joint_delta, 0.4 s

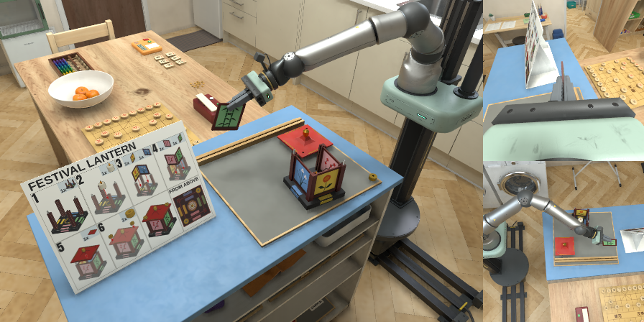R joints -20 56 -48 76 -61 -17 92, 856 -118 241, 87 -21 -44, -21 -98 5, 2. Torso joints 574. Base. Camera 1401 706 858, -44 -62 -65, -82 58 1

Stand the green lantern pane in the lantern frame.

R344401480656507585491498 B500500500
